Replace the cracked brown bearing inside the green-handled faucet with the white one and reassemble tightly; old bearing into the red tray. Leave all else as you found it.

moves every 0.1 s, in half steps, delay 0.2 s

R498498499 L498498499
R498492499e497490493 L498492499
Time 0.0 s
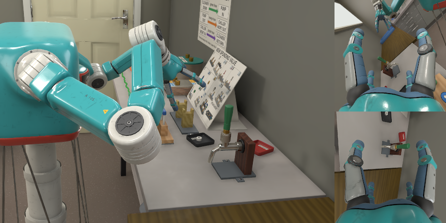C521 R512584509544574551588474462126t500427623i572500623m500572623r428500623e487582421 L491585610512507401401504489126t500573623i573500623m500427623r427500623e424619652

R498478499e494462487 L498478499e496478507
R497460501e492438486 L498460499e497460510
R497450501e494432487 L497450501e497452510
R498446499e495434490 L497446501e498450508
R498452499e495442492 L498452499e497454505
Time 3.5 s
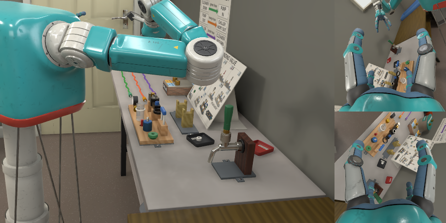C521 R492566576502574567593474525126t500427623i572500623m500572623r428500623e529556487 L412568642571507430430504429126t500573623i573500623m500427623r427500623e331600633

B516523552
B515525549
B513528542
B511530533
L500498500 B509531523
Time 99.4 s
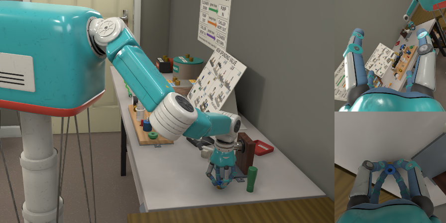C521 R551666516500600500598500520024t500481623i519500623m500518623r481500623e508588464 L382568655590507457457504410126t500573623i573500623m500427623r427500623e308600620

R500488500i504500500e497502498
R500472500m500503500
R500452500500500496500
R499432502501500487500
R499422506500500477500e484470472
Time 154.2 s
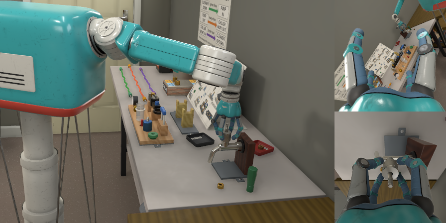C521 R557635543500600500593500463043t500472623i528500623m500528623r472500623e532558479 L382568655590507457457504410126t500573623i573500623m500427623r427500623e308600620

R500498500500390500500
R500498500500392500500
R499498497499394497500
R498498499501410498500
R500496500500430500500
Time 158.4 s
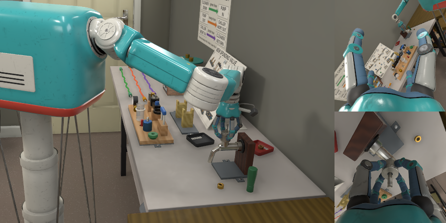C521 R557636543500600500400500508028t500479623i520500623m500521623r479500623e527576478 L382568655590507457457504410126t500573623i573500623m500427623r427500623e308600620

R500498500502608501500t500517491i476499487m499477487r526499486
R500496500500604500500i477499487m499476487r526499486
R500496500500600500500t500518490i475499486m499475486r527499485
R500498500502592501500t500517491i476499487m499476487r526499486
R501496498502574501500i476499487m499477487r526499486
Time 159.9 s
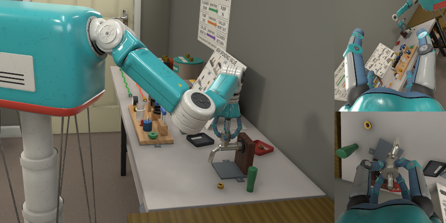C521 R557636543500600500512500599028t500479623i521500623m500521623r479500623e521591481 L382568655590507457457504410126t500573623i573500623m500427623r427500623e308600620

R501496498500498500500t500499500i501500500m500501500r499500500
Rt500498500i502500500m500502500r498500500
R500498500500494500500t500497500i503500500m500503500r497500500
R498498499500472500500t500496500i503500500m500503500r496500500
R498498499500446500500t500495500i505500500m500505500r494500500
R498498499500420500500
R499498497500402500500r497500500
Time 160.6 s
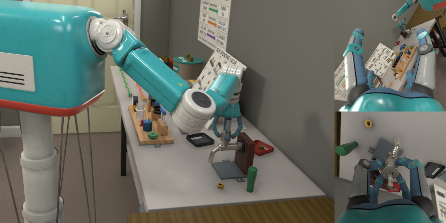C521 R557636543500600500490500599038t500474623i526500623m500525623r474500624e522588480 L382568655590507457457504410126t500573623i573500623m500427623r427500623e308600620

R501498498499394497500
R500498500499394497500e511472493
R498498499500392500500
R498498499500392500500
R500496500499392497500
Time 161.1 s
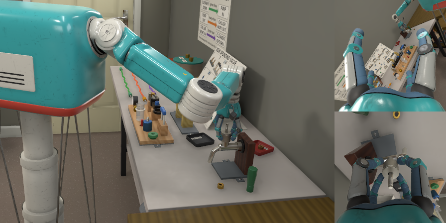C521 R557636543500600500412500548043t500472623i528500623m500528623r471500624e526579478 L382568655590507457457504410126t500573623i573500623m500427623r427500623e308600620

R500498500499392497500
R500498500500392500500
R499498497500392500500
R499496497498392499500
R498496499498392499500
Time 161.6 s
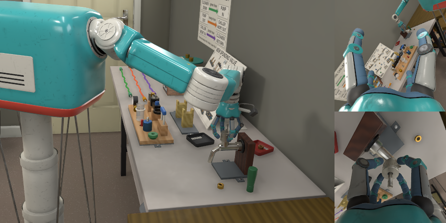C521 R557636543500600500413500450043t500472623i528500623m500528623r471500624e529571478 L382568655590507457457504410126t500573623i573500623m500427623r427500623e308600620

R500498500501392498500
R501500498501394498500
R500498500500392500500
R498496499498392499500
R498496499499392497500
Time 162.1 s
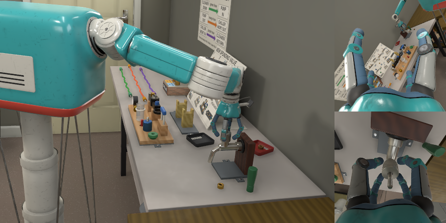C521 R557636543500600500496500400043t500472623i528500623m500528623r471500624e531564478 L382568655590507457457504410126t500573623i573500623m500427623r427500623e308600620

R500498500501392498500
R501498498500392500500
R501498498498390499500
R500498500498390499500
R498498499500392500500
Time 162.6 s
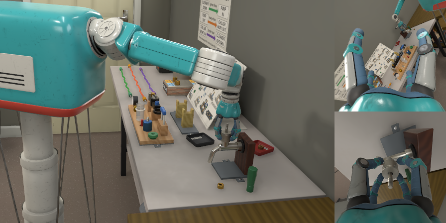C521 R557635543500600500576500436043t500472623i528500623m500528623r471500624e532558479 L382568655590507457457504410126t500573623i573500623m500427623r427500623e308600620

R499498497500394500500
R501496498501394498500
R500498500499410497500
R498498499498430499500
R498498499500460500500
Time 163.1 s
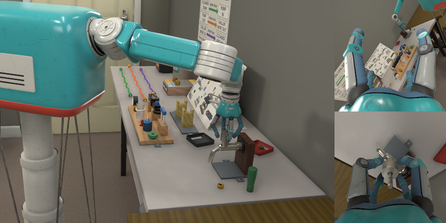C521 R557635543500600500596500529043t500472623i528500623m500528623r471500624e533555480 L382568655590507457457504410126t500573623i573500623m500427623r427500623e308600620

hold
hold
Rt500504500i496500500m500496500r505500500
Rt500505500i495500500m500495500r506500500
Ri495500500r506500500
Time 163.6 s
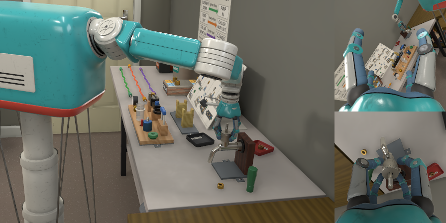C521 R557635543500600500586500551040t500474623i527500623m500527623r473500624e533554480 L382568655590507457457504410126t500573623i573500623m500427623r427500623e308600620

R501496498t500505500i495500500m500495500r506500499
Rt500505500i495500500m500495500r506500499
R500498500t500503500i495500500m500495500r501500499
Rt500505498i493500497m500493497r508500497
R500498500500504500500t500514493i480500490m500480490r521500490
R500498500500518500500t500522487i470500481m500470481r532500480
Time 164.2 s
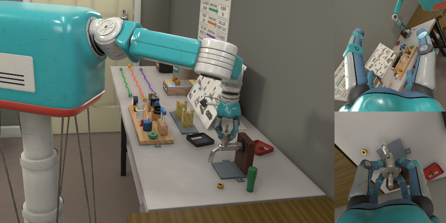C521 R557635543500600500586500551030t500478624i522500624m500522624r477500623e533554480 L382568655590507457457504410126t500573623i573500623m500427623r427500623e308600620

R500498500500536500500t500521489i472500483m500472483r530500482
R500498500500554500500t500520489
R500498500500566500500
R500498500502572501500
R500498500502572501500
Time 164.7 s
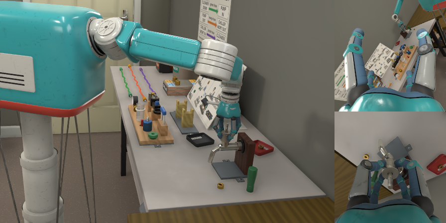C521 R557636543500600500599500515027t500480623i520500623m500521622r479500623e533556480 L382568655590507457457504410126t500573623i573500623m500427623r427500623e308600620

R500498500500572500500
R500498500500572500500
R500498500502572501500
R500496500502572501500i472500482m500471482r530500481
R500498500502572501500t500522487i469500480m500469480r533500479
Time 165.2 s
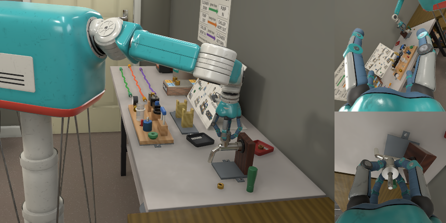C521 R557636543500600500586500449027t500480623i520500623m500521622r479500623e532558480 L382568655590507457457504410126t500573623i573500623m500427623r427500623e308600620

R500498500500574500500t500523486i469500479m500469479r533500478
R500496500500572500500
R500496500502572501500
R500496500502572501500
R500496500500572500500e495520497
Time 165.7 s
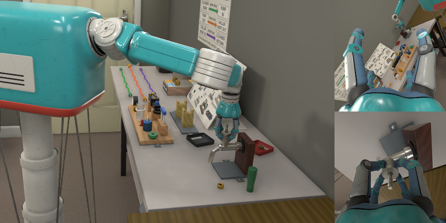C521 R557636543500600500541500409027t500480622i520500622m500520622r479500623e531561479 L382568655590507457457504410126t500573623i573500623m500427623r427500623e308600620

R500496500500574500500
R500496500502572501500
R500496500502572501500
R500496500500574500500
R500496500500572500500
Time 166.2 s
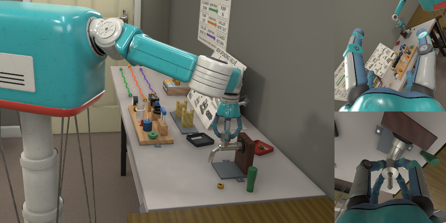C521 R557636543500600500475500403027t500480622i520500622m500520622r479500623e530566478 L382568655590507457457504410126t500573623i573500623m500427623r427500623e308600620

R500496500502570501500
R500496500502572501500
R500496500500574500500
R500496500500574500500
R500496500500574500500
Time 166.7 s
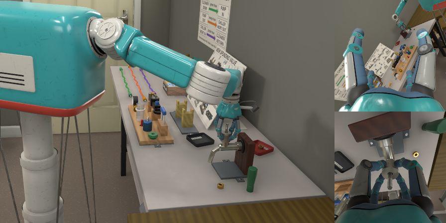C521 R557636543500600500420500440027t500480622i520500622m500520622r479500623e529570478 L382568655590507457457504410126t500573623i573500623m500427623r427500623e308600620

R500496500502574501500
R500498500500492500500
R496498500t500520488i469500480m499465477
Rm499465479
hold
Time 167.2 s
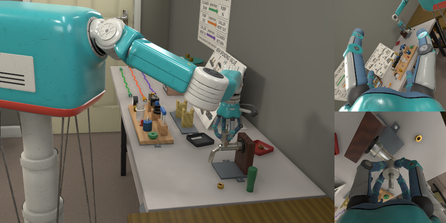C521 R557636543500600500406500466028t500482621i520500622m500523623r479500623e529571478 L382568655590507457457504410126t500573623i573500623m500427623r427500623e308600620

hold
R495498497500498500500t500516492i474501485m499471484r527501484
Rt500506498i489500496m500488496r511500496
Rt500499500i501500500m500501500r499500500
R497494498t500498500i502500500m500502500r498500500
R497482498500494500500t500498500i503500500m500503500r498500500
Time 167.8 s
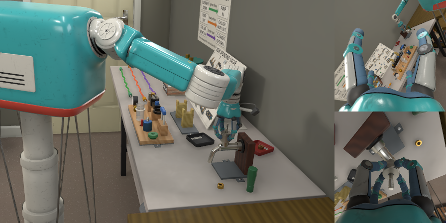C521 R557636543500600500406500466030t500480622i521500623m500524623r478500623e528571478 L382568655590507457457504410126t500573623i573500623m500427623r427500623e308600620

R497464498500488500500t500497499i503500499m500503499r497500499
R497440498500478500500t500494500i505500500m500504500r495500500
R498424496500470500500m500502500
R497428493499468497500t500496501
R497444486498470492500t500498501r498500500
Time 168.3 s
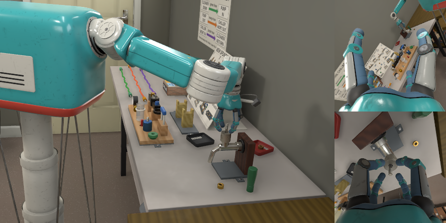C521 R557624543500600500412500453041t500474622i527500623m500528623r473500623e529566476 L382568655590507457457504410126t500573623i573500623m500427623r427500623e308600620

R493468473499472483500t500498501
R490492459500474477500i501500500
R487516448499474474500m500501500e446536446
R487532445498476473500e433564448
R488548446497476475500e425564450
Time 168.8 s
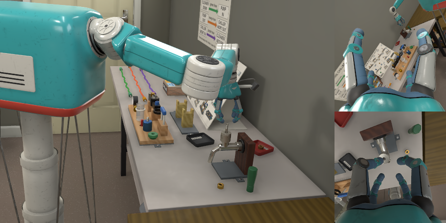C521 R555618534517599501429513431044t500471623i528500623m500528623r471500623e521566467 L382568655590507457457504410126t500573623i573500623m500427623r427500623e308600620

R487560448495474478500e423556458
R488572451493474484500e427546465
R490580454491472492500e445528476
R492584463490470501500
R494586471489472510500
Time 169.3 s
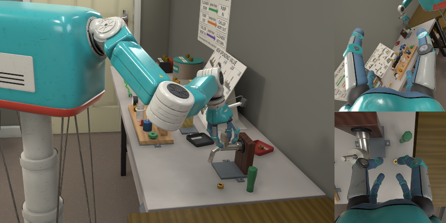C521 R552635521532595502451519415045t500471623i529500623m500529623r471500623e502580456 L382568654590507457457504410126t500573623i573500623m500427623r427500623e308600620

R498578480491474518500
R501568487493476524500
R501556491493480526500
R502544497497484528500
R501528498499492525500
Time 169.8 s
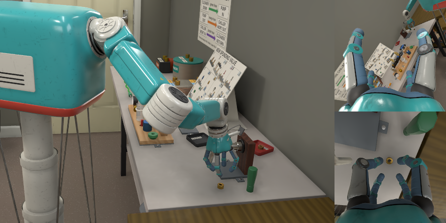C521 R551656515515599501471505405045t500471623i529500623m500529623r471500623e505581458 L382568655590507457457504410126t500573623i573500623m500427623r427500623e308600620

R501516498498498520500
R500506500498500511500
hold
hold
hold
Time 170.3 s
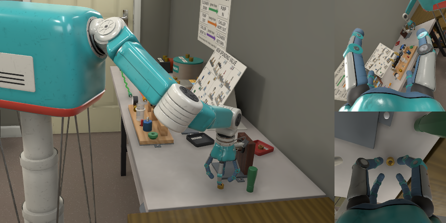C521 R551661515500600500474500403045t500471623i529500623m500529623r471500623e510581462 L382568655590507457457504410126t500573623i573500623m500427623r427500623e308600620

hold
R501510498t500505500i496500500m500496500r505500500
R501524498
R500528500i496500500m500496500
R500526500t500503499i496500499m500496499r504500499
R501520498t500508497i489500496m500489496r511500496
R501512498t500499500i499500500m500499500r501500500
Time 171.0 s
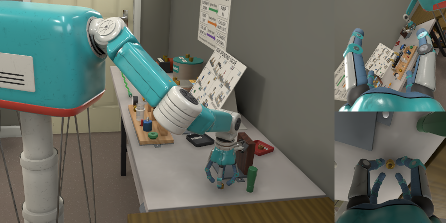C521 R551667515500600500474500404035t500476623i524500623m500525623r476500623e510585464 L382568655590507457457504410126t500573623i573500623m500427623r427500623e308600620

R500506500t500498501r498500501
Rm500504502r495500502
hold
Rt500498501m500503502r496500502
Rt500503501i498500501m500499501r502500501
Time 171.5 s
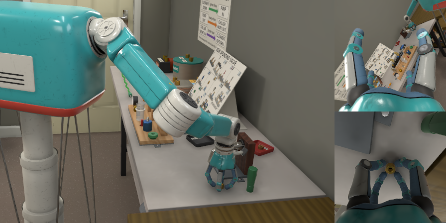C521 R551669515500600500474500403031t500477623i523500623m500522622r478500623e510586465 L382568655590507457457504410126t500573623i573500623m500427623r427500623e308600620

Rt500504500i497500501m500497501r503500501
Rt500505500i496500501m500496501r504500501
Rt500506500i495500500m500495500r505500500
Rt500505500i494500500m500495500r505500500
Rt500505500i494500500m500495500r506500500
Rt500502500i494500500m500497500r505500500
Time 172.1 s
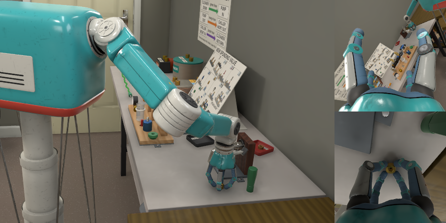C521 R551669515500600500474500403020t500484623i518500623m500518623r483500623e510586465 L382568655590507457457504410126t500573623i573500623m500427623r427500623e308600620

Ri498500499m500499499r502500499
Rt500506497i492500496m500492496r507500496
Rt500510495i486500493m500486493r513500493
Rt500513493i482500491m500483491r517500491
hold
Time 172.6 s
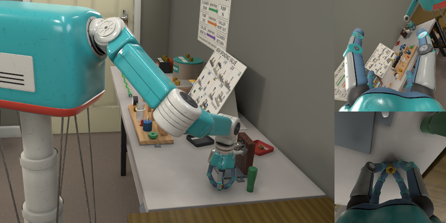C521 R551669515500600500474500403016t500486623i516500623m500516623r486500623e510586465 L382568655590507457457504410126t500573623i573500623m500427623r427500623e308600620

hold
R499490497500496500500r515500492
R499478497500490500500
R500460500500480493500
R498448503499472486500
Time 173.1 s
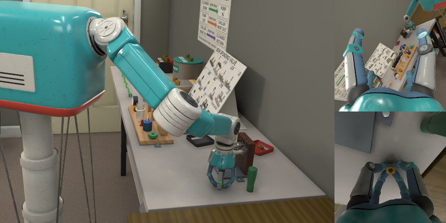C521 R551666515501600500479500402016t500486623i515500623m500516623r486500623e510584464 L382568655590507457457504410126t500573623i573500623m500427623r427500623e308600620

R497440505499470478500
R498436508498470476500
R500434512498472476500
R501434517497472475500e488484486
R503432523495472478500e483508490
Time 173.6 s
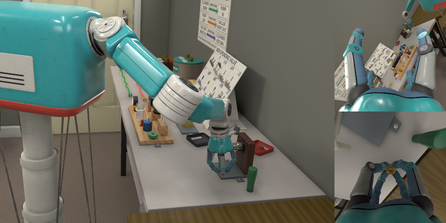C521 R552649518522598501507500400016t500486623i515500623m500516623r486500623e509573458 L382568655590507457457504410126t500573623i573500623m500427623r427500623e308600620

R503430525493470481500e488516497
R506428532490468489500e504516509
R508428540489466495500e525502520
R510432546489466503500e541498532
R509436550489468510500e551496540
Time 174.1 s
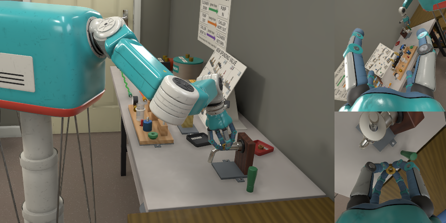C521 R554630527532595502536490407016t500486623i515500623m500516623r486500623e509574458 L382568655590507457457504410126t500573623i573500623m500427623r427500623e308600620

R509446550490470517500
R511456547491470523500
R512470542493474526500
R509482536495480527500
R506494525496490526500e534478537
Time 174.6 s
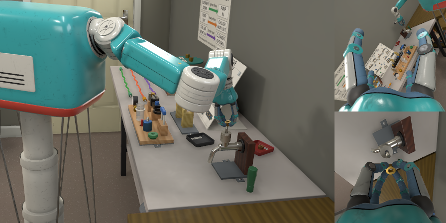C521 R556620539515599501560492420016t500486623i515500623m500516623r486500623e524569471 L382568655590507457457504410126t500573623i573500623m500427623r427500623e308600620

R503502514499496521500e522482525
R501504505500500512500
hold
hold
hold
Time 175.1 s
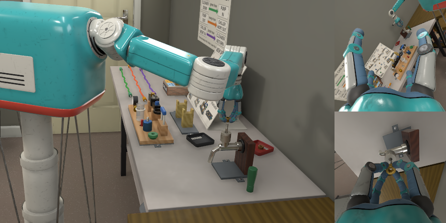C521 R557620543500600500564500423016t500486623i515500623m500516623r486500623e529566477 L382568655590507457457504410126t500573623i573500623m500427623r427500623e308600620

hold
R498506499
R497512501
R499516502
R500520500
R501528498
R501530498
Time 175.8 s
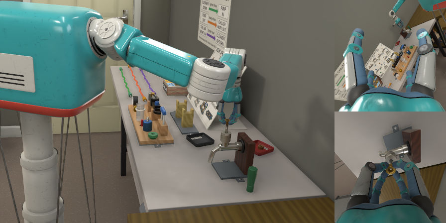C521 R556623543500600500564500423016t500486623i515500623m500516623r486500623e529567477 L382568655590507457457504410126t500573623i573500623m500427623r427500623e308600620

R501526498
R501518498
R498508499
hold
hold
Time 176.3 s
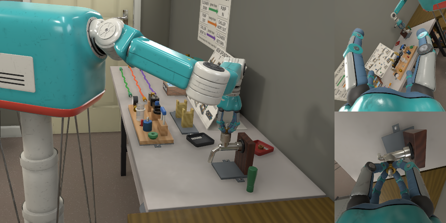C521 R557630543500600500564500423016t500486623i515500623m500516623r486500623e529569477 L382568655590507457457504410126t500573623i573500623m500427623r427500623e308600620

hold
R501498498t500506497i491500496m500492496r508500496
R501498498500498500500t500499500i499500500m500499500r501500500
Rt500498500i501500500m500501500r499500500
R500494500t500497500i503500500m500503500r497500500
R500484500500496500500t500497500i504500500m500504500r496500500
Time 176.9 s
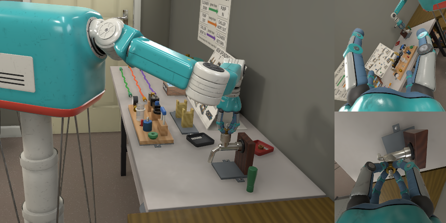C521 R557630543500600500565500424019t500484623i517500624m500517623r485500623e529569477 L382568655590507457457504410126t500573623i573500623m500427623r427500623e308600620

R498468499500490500500t500492500i508500500m500508500r492500500
R499452497500478500500t500491500i508500500m500508500r491500500
R501442498499470497500
R504450493498468492500m500503500
R507466485499470486500
